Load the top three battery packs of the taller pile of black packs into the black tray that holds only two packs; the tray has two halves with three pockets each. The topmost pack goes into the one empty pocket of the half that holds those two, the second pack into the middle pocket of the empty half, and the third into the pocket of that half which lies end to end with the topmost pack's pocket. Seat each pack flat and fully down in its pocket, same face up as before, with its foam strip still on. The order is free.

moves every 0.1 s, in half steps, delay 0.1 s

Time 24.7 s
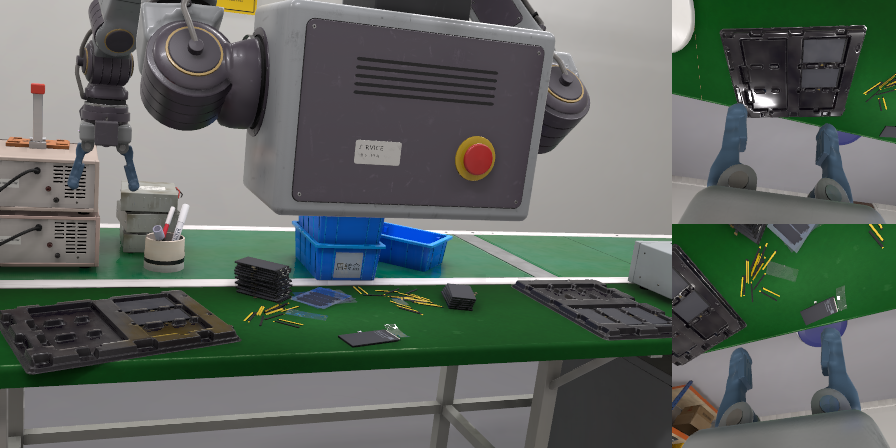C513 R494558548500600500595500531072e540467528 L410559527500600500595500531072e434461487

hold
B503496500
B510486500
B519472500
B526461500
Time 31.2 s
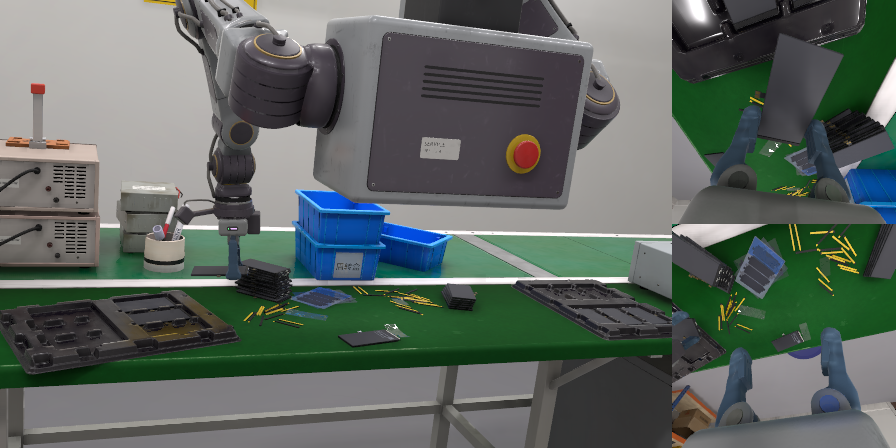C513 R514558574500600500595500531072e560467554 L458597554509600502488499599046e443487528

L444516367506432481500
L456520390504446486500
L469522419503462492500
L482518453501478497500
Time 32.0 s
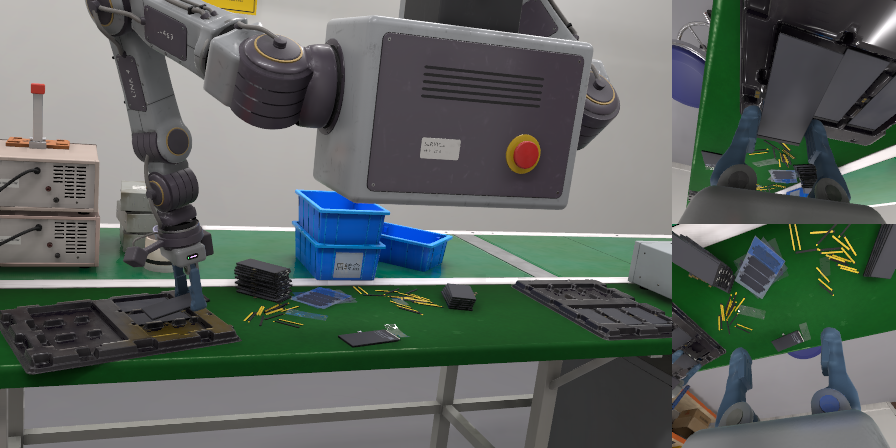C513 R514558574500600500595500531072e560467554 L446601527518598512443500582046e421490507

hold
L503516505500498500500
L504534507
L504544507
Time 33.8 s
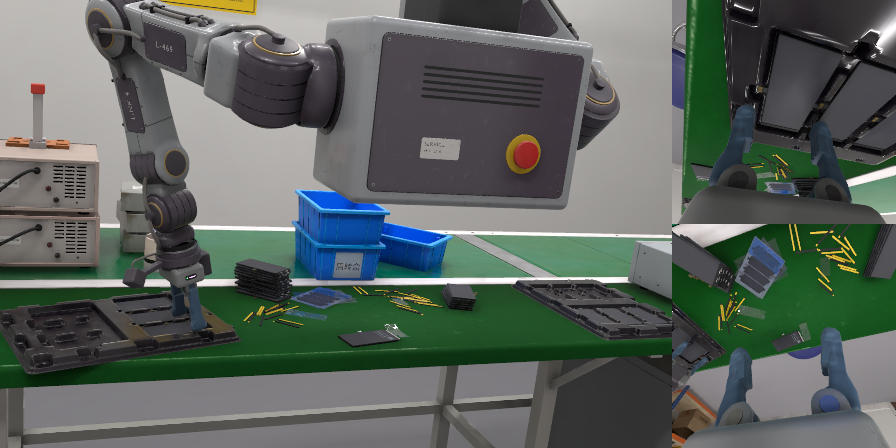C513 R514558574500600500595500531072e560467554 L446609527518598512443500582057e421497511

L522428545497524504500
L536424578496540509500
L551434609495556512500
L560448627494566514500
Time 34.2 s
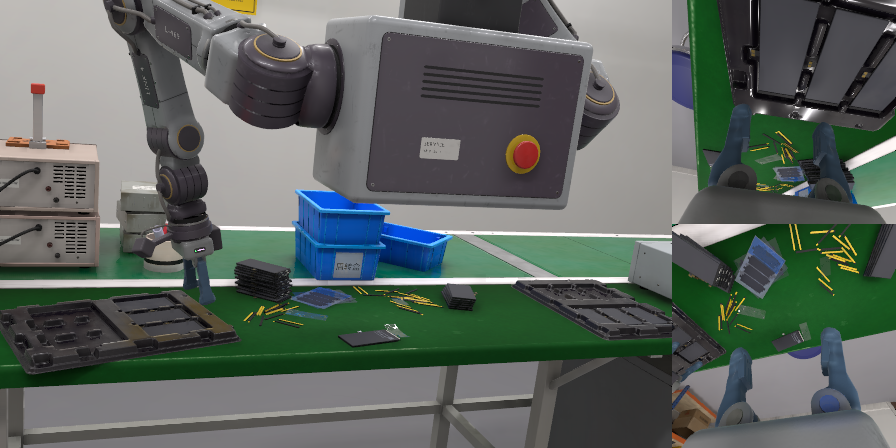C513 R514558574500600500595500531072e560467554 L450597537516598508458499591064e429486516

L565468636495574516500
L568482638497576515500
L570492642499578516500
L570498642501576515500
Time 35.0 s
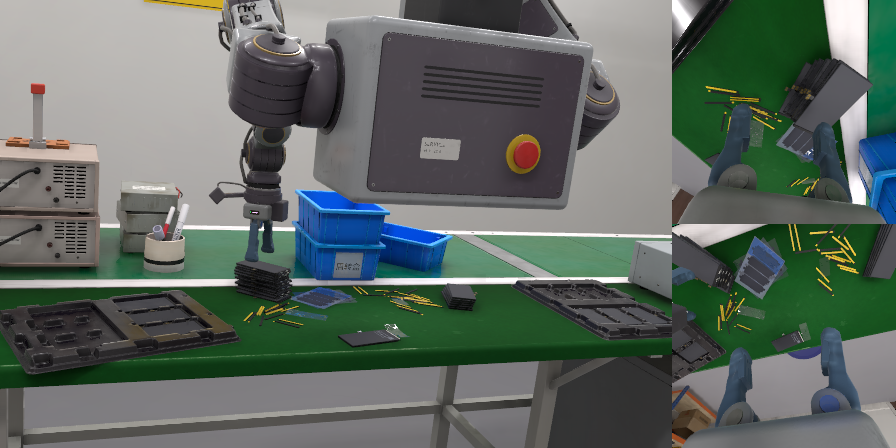C513 R514558574500600500595500531072e560467554 L470594579502600499534501594064e462491537

L524510550
L509506527503512501500
hold
L497500504
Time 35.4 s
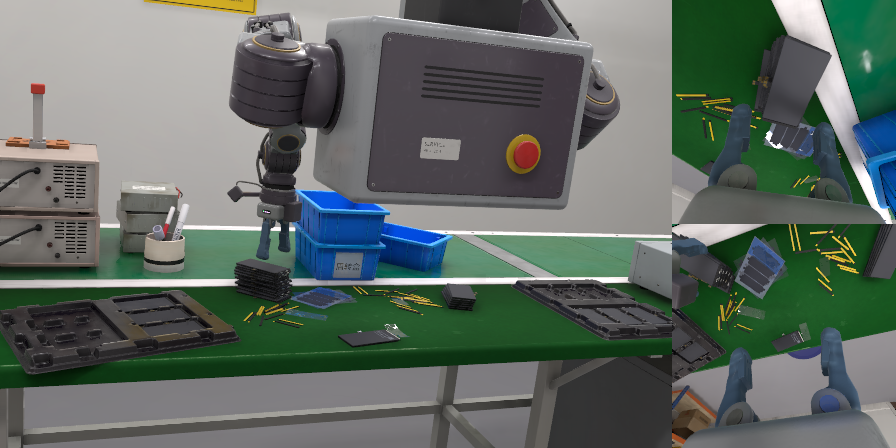C513 R514558574500600500595500531072e560467554 L474595587500600500547500588064e470499540

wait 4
L499500498
hold
hold
hold
L500514500500504500497
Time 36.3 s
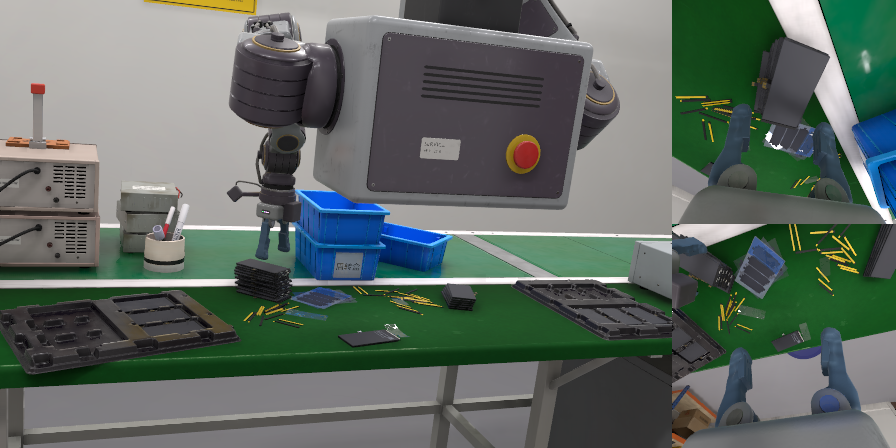C513 R514558574500600500595500531072e560467554 L474595587500600500547500588064e469499540

L502528499500508500500
L503536496500510500500
L503534496500508500500
L502530499
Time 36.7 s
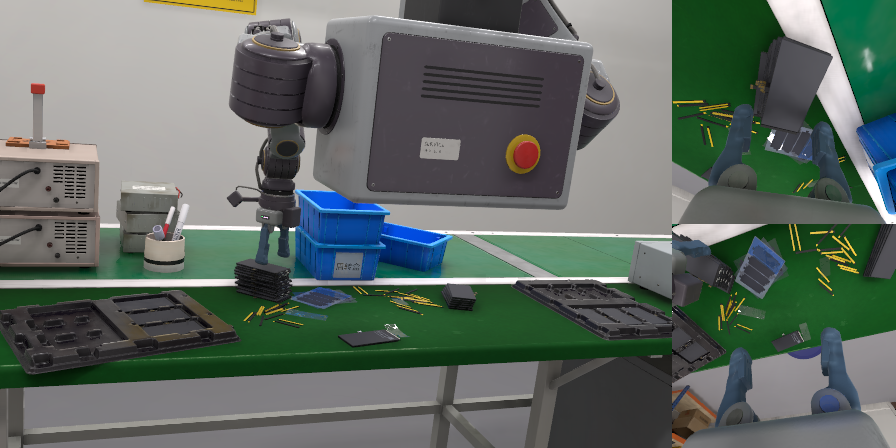C513 R514558574500600500595500531072e560467554 L474598587500600500550500587061e470501540

L502526499
L500518500
L500510500
hold
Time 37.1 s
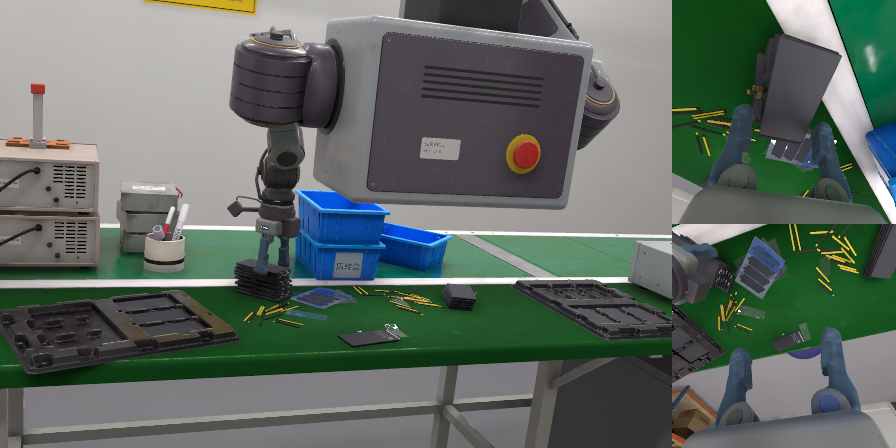C513 R514558574500600500595500531072e560467554 L474603587500600500552500586061e470505541

hold
hold
L500500500500500500477
hold
hold
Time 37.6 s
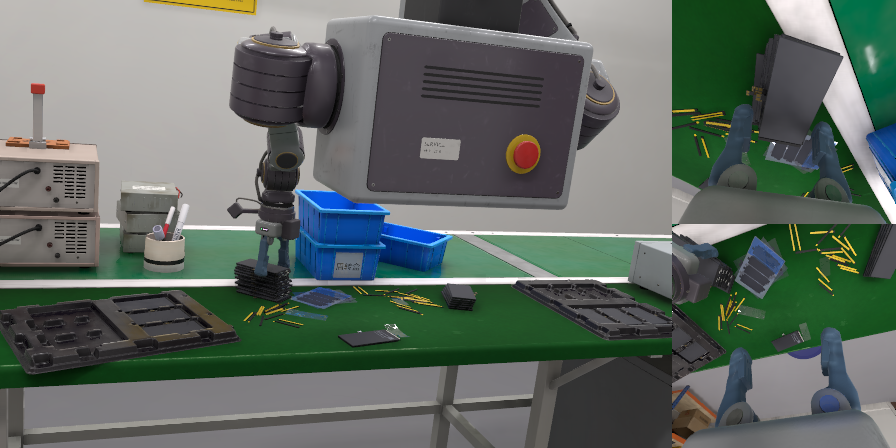C513 R514558574500600500595500531072e560467554 L474603587500600500552500586059e470505541

hold
hold
hold
hold
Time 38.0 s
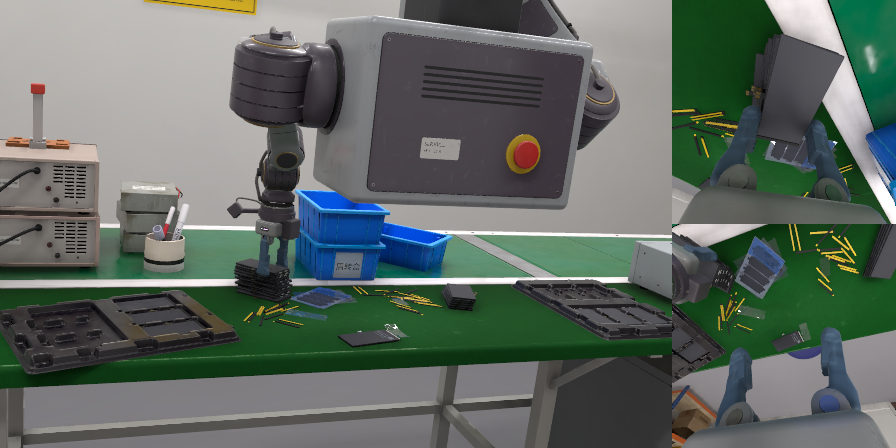C513 R514558574500600500595500531072e560467554 L474603587500600500552500586046e470505541

hold
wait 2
L495480496500498500500
L486462487500494500500
L460458462499482498500
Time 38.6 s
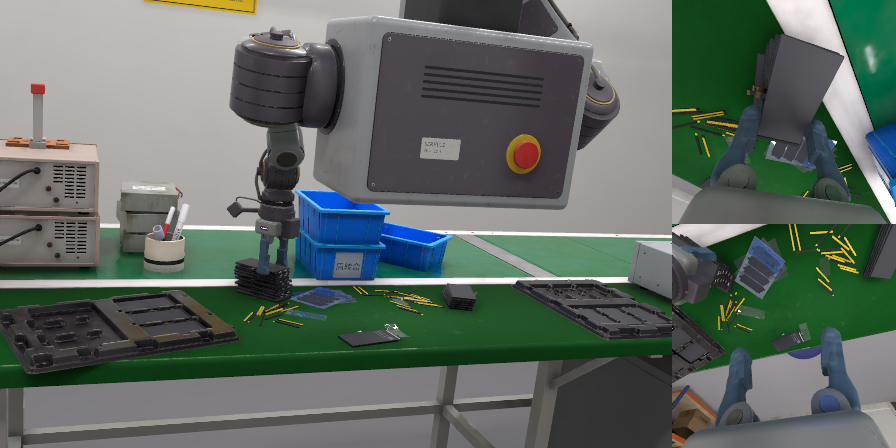C513 R514558574500600500595500531072e560467554 L474602587500600500551500586046e470505541

L433472433496468497500
L408486406495454494500
L396496392496448493500
L390500386497444490500
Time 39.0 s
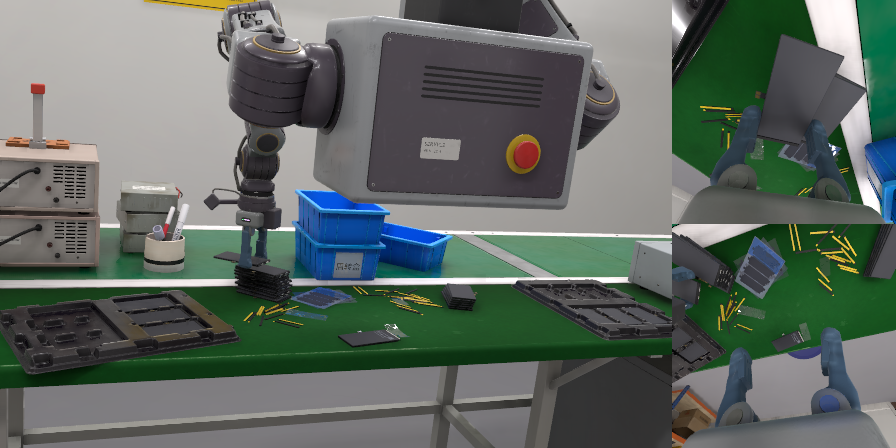C513 R514558574500600500595500531072e560467554 L461597574503600500531500595046e457493536

L389504384497444490500
L389504384498442488500
L389506384498442488500e396484426
L389508384500442487500
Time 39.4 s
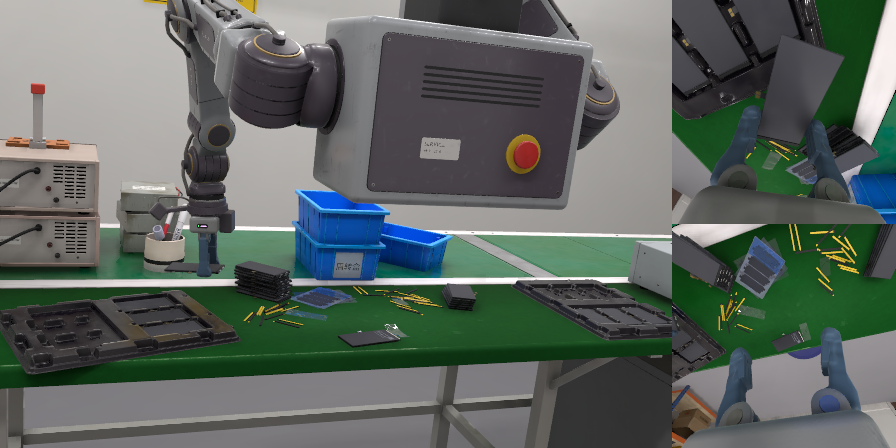C513 R514558574500600500595500531072e560467554 L443598556509600501500499600046e439489526

L390508386501442488500
L390508386501442488500
L390508386502444487500
L392512389503446489500
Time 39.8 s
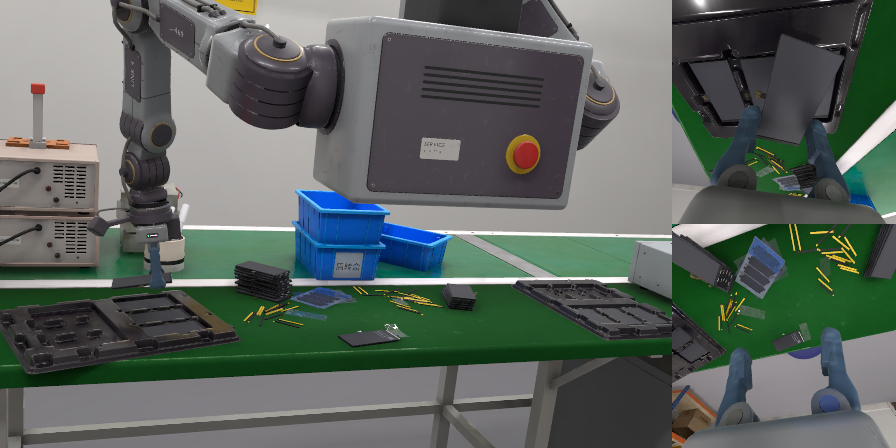C513 R514558574500600500595500531072e560467554 L427599540514599505472500596046e427488515

L398518396504450491500
L416522413502460495500
L439522435501472497500
L463516460500484500500
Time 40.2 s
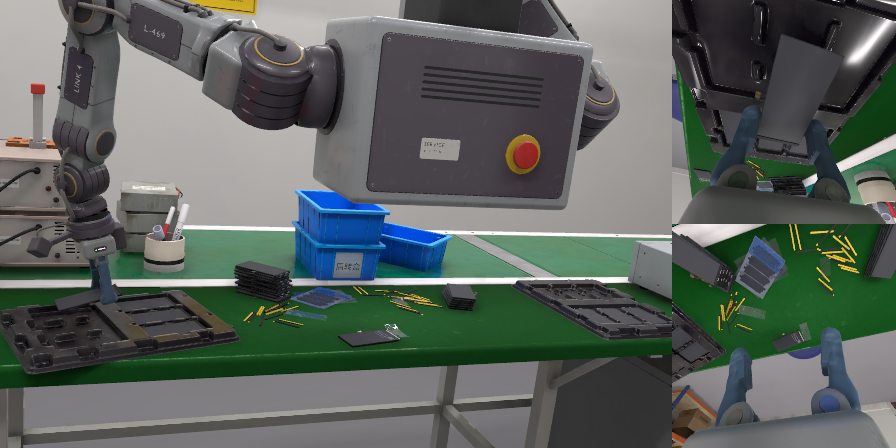C513 R514558574500600500595500531072e560467554 L410602522517598511446500584046e415492496

hold
hold
hold
hold
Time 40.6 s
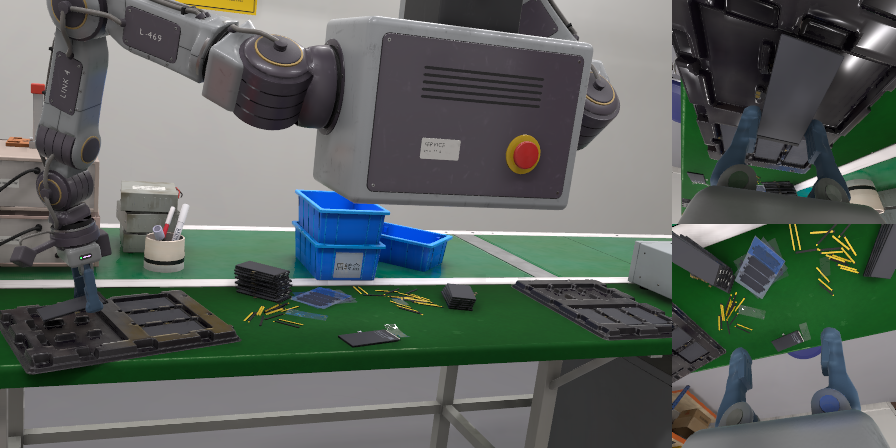C513 R514558574500600500595500531072e560467554 L408603520517598512443500582046e414493494

L505512504500498500500
L508524507500494500500
L510532506
L506532503
L500524500
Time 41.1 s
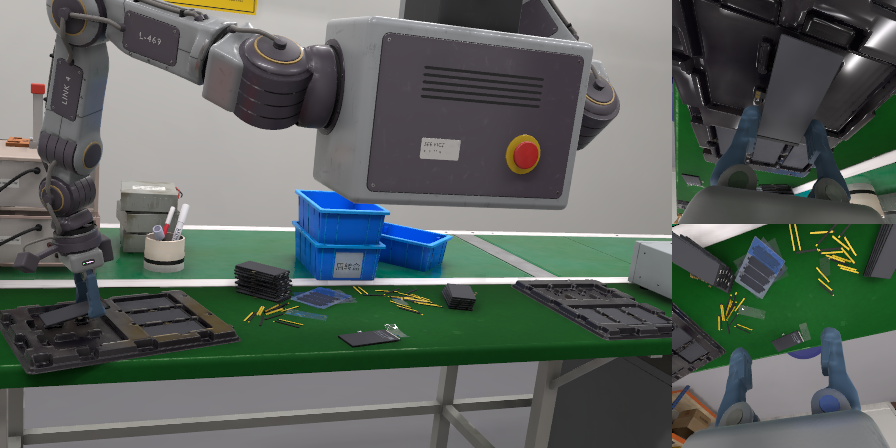C513 R514558574500600500595500531072e560467554 L409607521517598512441500581046e413496496

L497514499
L496506497
L497502499500500500511
hold
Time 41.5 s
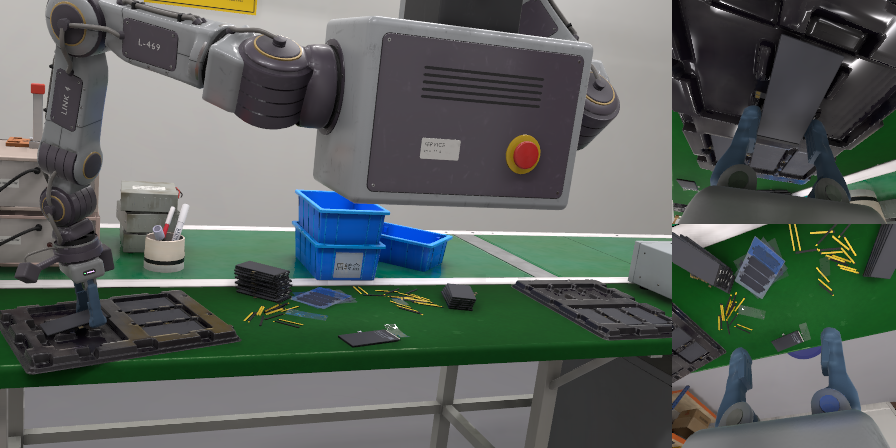C513 R514558574500600500595500531072e560467554 L409609521516598512441500581046e413498496

hold
hold
hold
hold
L505476504500502500500
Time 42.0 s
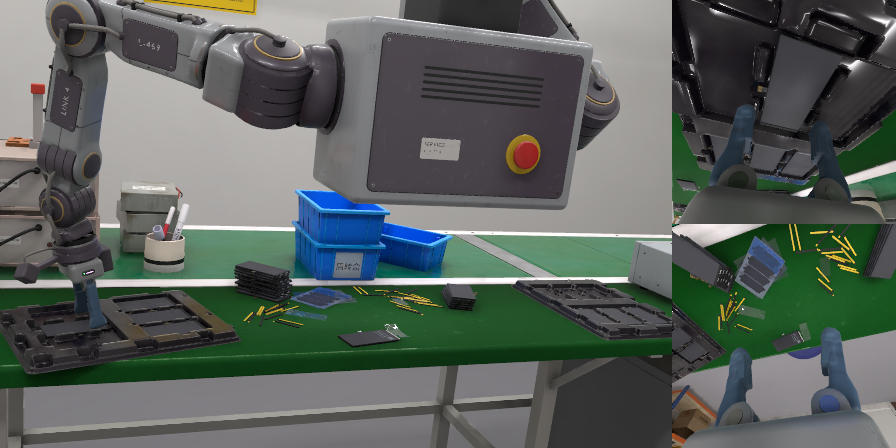C513 R514558574500600500595500531072e560467554 L409609521516598512441500581057e413498496

L513452511498506501507
L536432538499518503500
L563428564497532506500
L587438588495546507500
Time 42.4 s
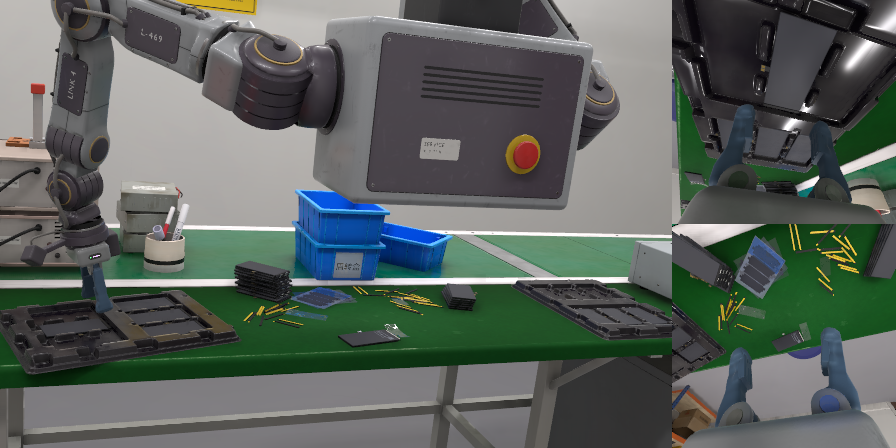C513 R514558574500600500595500531072e560467554 L412602524516598511446500584060e415493496

L600452601496552509500
L608472606496556509500
L611486609496558509500
L614494609497560511500
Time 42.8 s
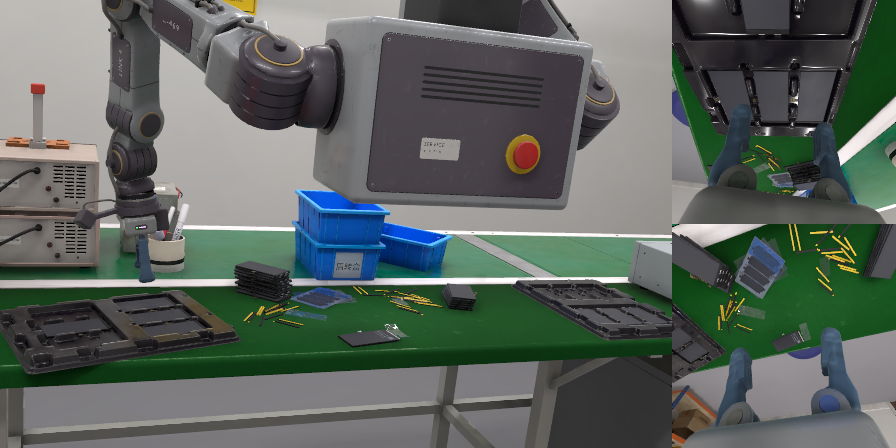C513 R514558574500600500595500531072e560467554 L429594542512599503475500597064e428484513

L616498613498560510500
L616500613499560512500
L614500614501558511500
L614500614501558511500
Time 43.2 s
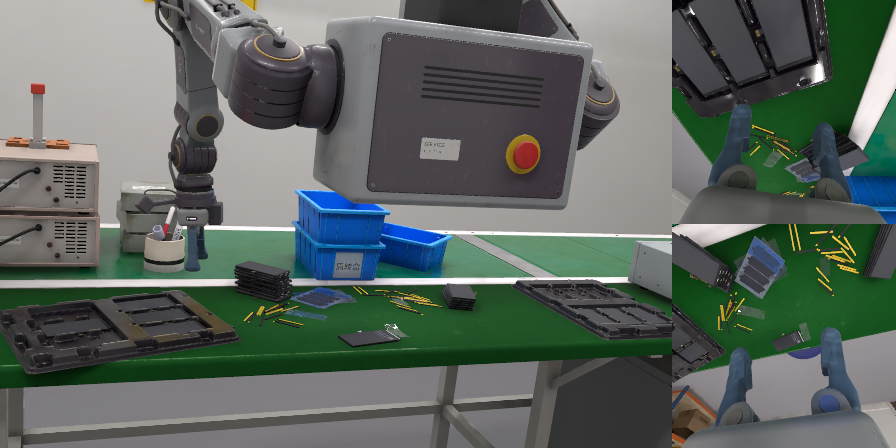C513 R514558574500600500595500531072e560467554 L447594560506600499509500600064e444486529

L613502612503558510500
L611506609505556509500
L605508605504552507500
L589510587504542503500
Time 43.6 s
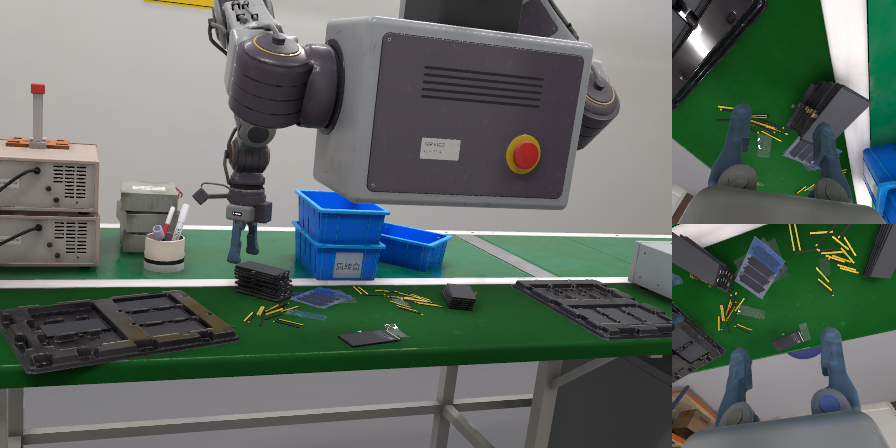C513 R514558574500600500595500531072e560467554 L463595576501600499536501593064e458491536

L567510567503530501500
L539508540
L516504521503508501500
hold
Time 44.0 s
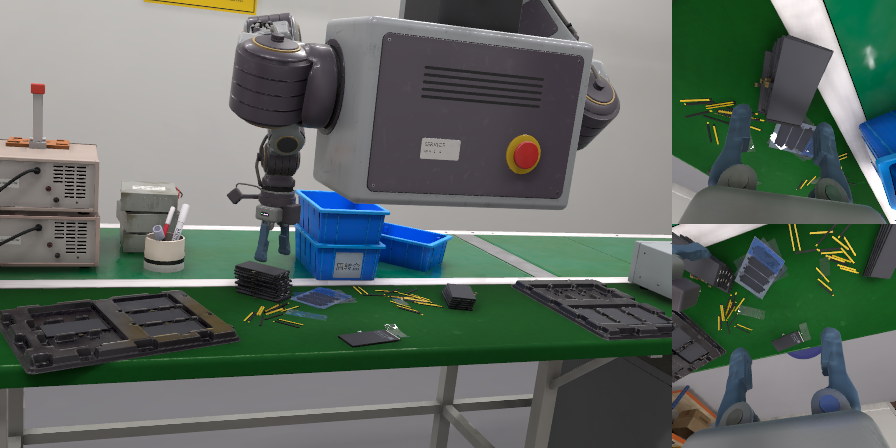C513 R514558574500600500595500531072e560467554 L474596586500600499551500586064e469499540

hold
L497500499500500500500
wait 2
L500514500500498500497
L500528500500496500500
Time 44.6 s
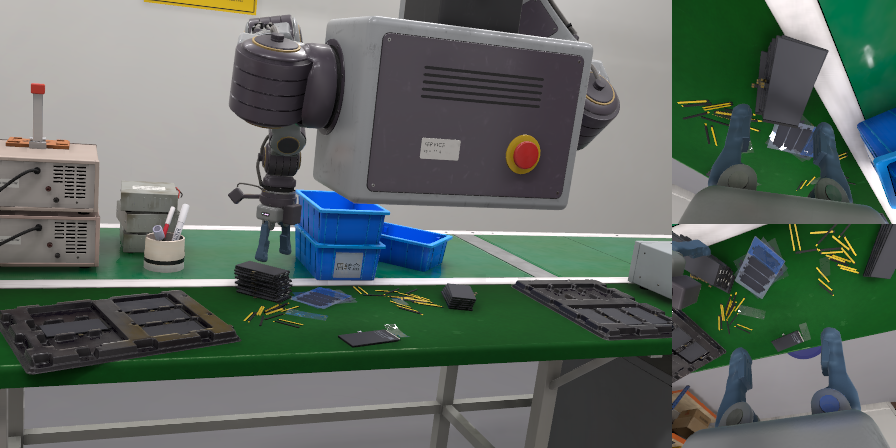C513 R514558574500600500595500531072e560467554 L474596587500600500552500586064e470500540

L499536498
L499534498
L499530498
L500526500
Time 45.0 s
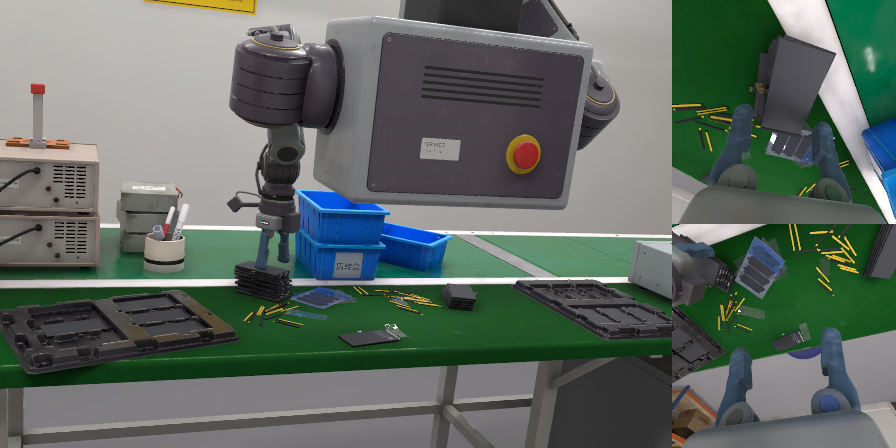C513 R514558574500600500595500531072e560467554 L474601587500600500550500586061e470503541

L500518500
hold
L500504500
hold
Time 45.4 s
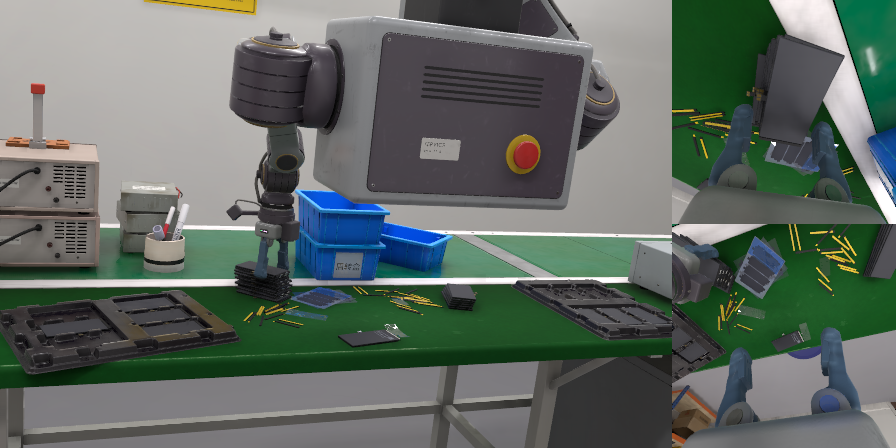C513 R514558574500600500595500531072e560467554 L474604587500600500550500586061e470506541

L500500500500500500477
hold
hold
hold
hold
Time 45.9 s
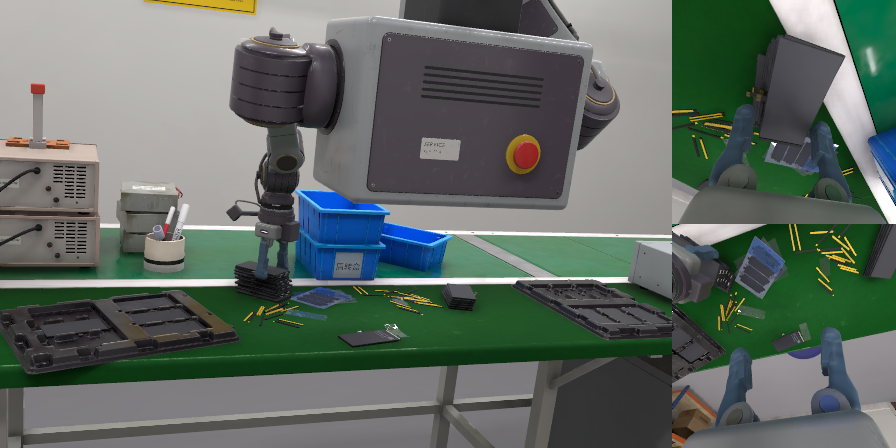C513 R514558574500600500595500531072e560467554 L474604587500600500550500586050e470506541

hold
hold
hold
L500500500500500500490
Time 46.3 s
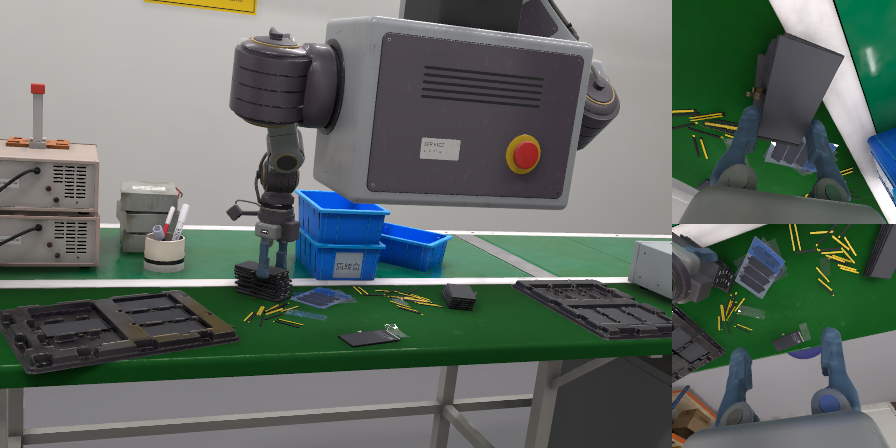C513 R514558574500600500595500531072e560467554 L474604587500600500550500586046e470506541

hold
hold
hold
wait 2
L497480495500498500500
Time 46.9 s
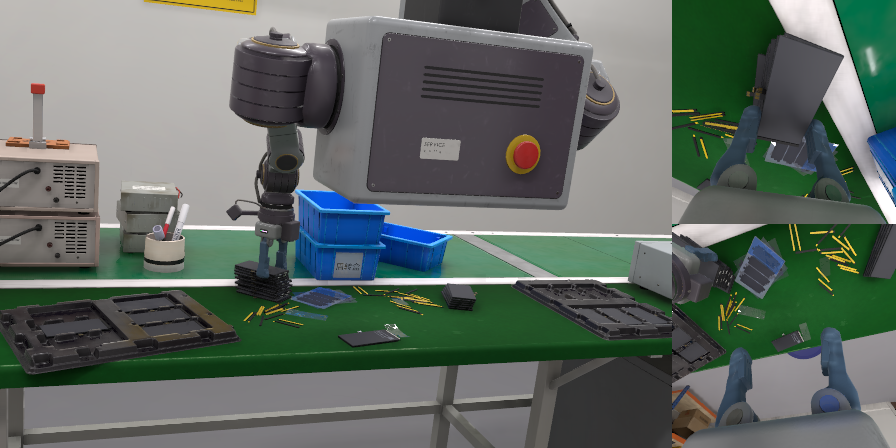C513 R514558574500600500595500531072e560467554 L474604587500600500550500586046e470506541

L490462485500492500500
L464460453499480498500
L439472419497468495500
L421488388496456493500
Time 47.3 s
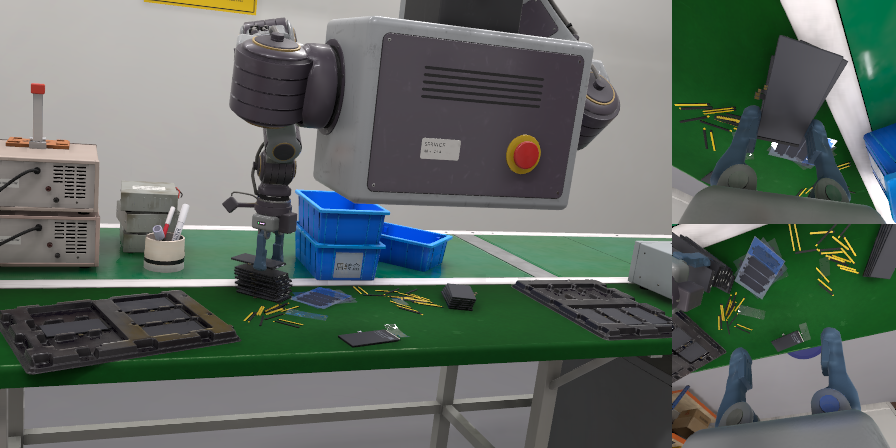C513 R515558574500600500595500531072e560467554 L469599581501600500542500591046e465498539

L412494372495450491500
L410498367497446490500
L408500363496444488500e391462440
L405502362498444488500
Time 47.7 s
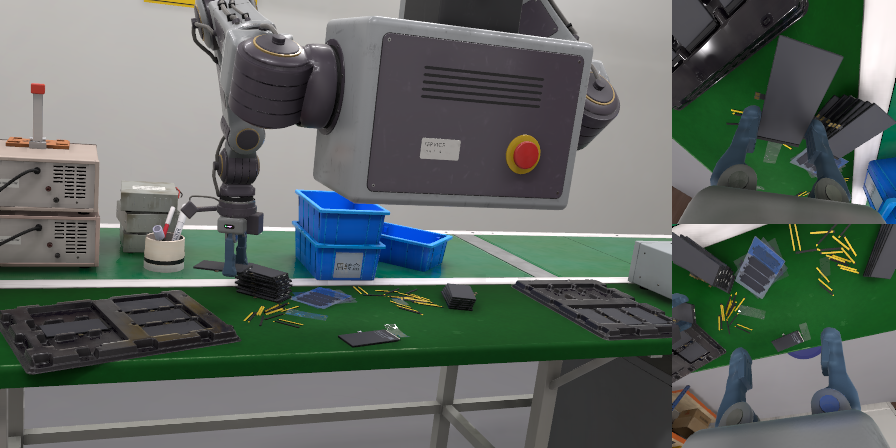C513 R514558574500600500595500531072e560467554 L457598563505600500519499598046e452491534

L407504361498444488500
L405504362500444487500
L406504364500444487500
L406504364501444486500
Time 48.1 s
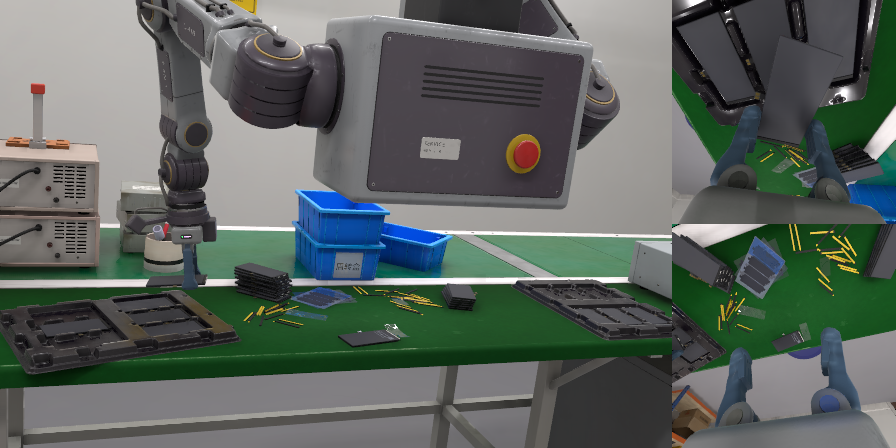C513 R514558574500600500595500531072e560467554 L441599541512599502488499599046e434487522

L409506365502444487500
L412510368503446489500
L416516375503450492500
L432520396502462495500
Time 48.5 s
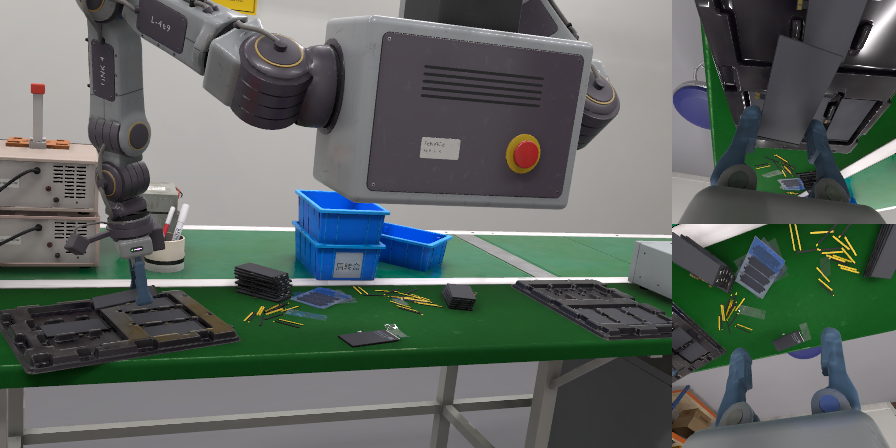C513 R514558574500600500595500531072e560467554 L426599520517598509458499591046e419486501

L447520421501472497500
L469516453
L483508477500492500500
hold
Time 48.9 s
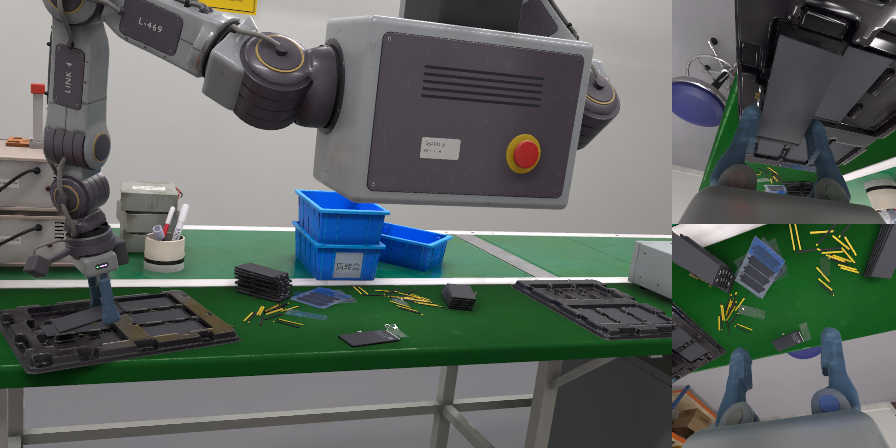C513 R514558574500600500595500531072e560467554 L417603507518598512444500583046e414489488

hold
hold
L503512505500498500500
L506526508500496500500
L506534508
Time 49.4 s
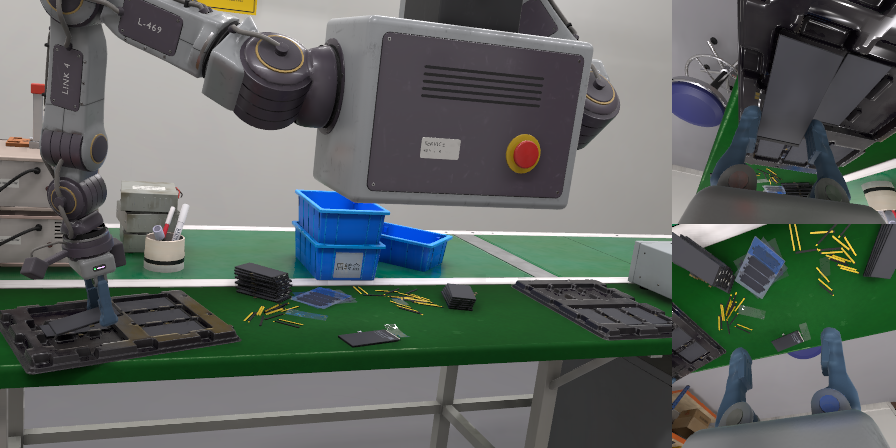C513 R514558574500600500595500531072e560467554 L417603507518598512444500583046e413489488

L505532504
L500524500
L497514499
L496508497
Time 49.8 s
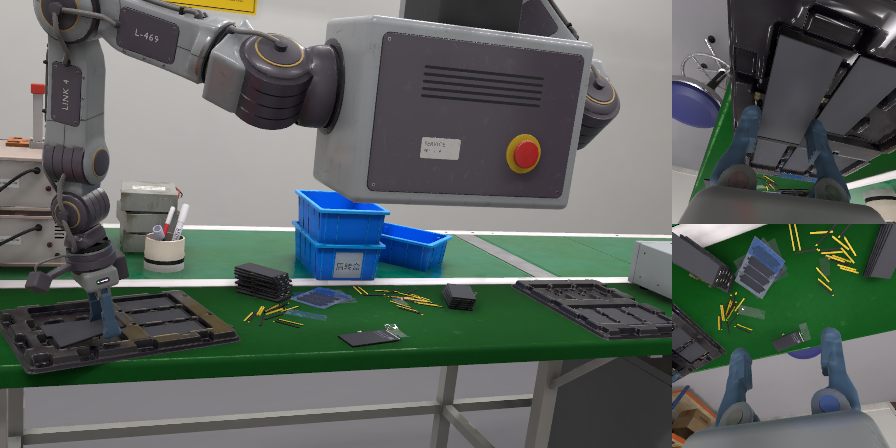C513 R514558574500600500595500531072e560467554 L418608508517598512442500582046e412495489

L497502499500500500511
hold
hold
hold
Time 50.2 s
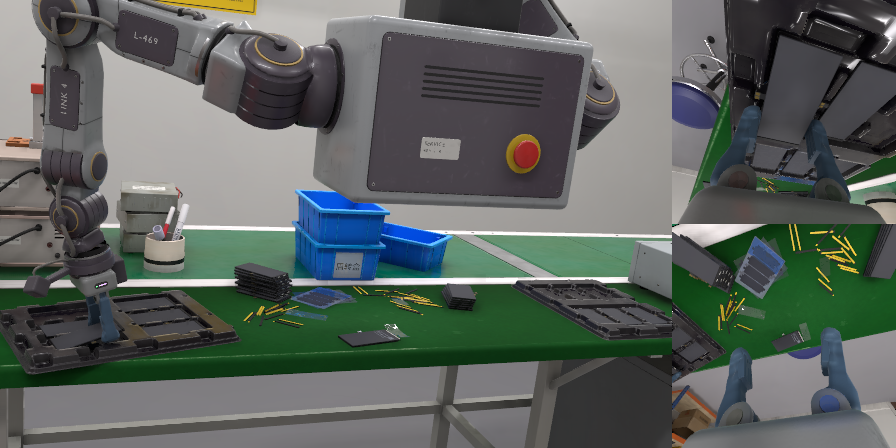C513 R514558574500600500595500531072e560467554 L417609508518598512442500582048e412495489

hold
hold
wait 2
L500470500
L500438500497500504515
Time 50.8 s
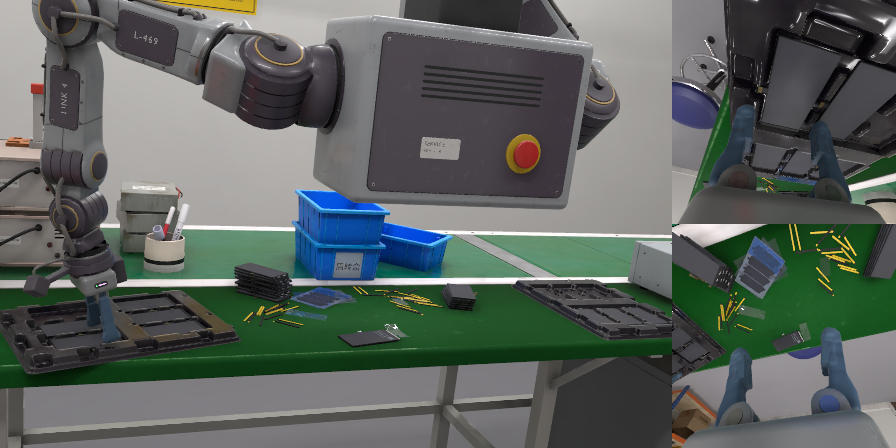C513 R514558574500600500595500531072e560467554 L417609508517598512442500582057e412495489

L497396499490500515500
L496372497482500525500
L495374496479498529500
L495396496482498525500
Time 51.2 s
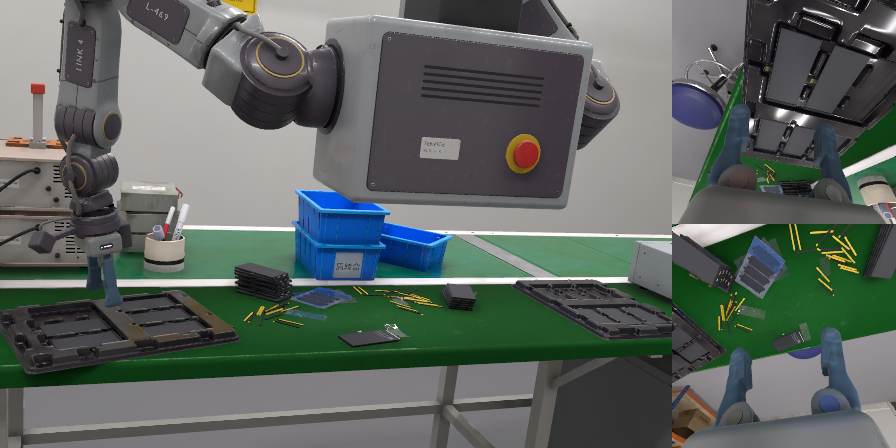C513 R514558574500600500595500531072e560467554 L417590508507600506442499582072e421476491

L497434495486498516500
L498466496
hold
hold
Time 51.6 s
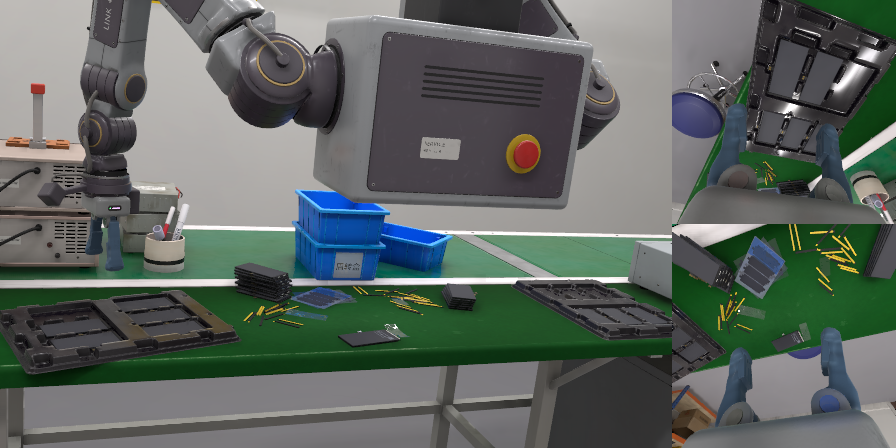C513 R514558574500600500595500531072e560467554 L417582507500600500442500581072e427468492

hold
hold
hold
hold
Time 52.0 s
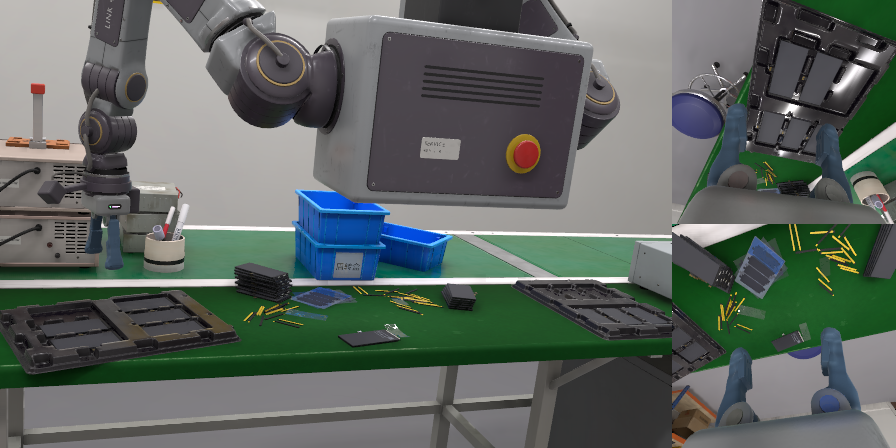C513 R514558574500600500595500531072e560467554 L417582507500600500442500581072e427468492

hold
hold
hold
hold
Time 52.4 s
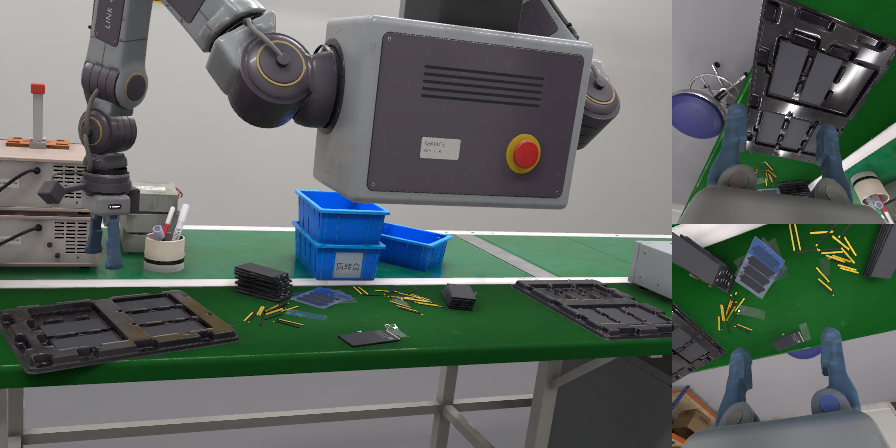C513 R514558574500600500595500531072e560467554 L417582507500600500442500581072e427468492

done
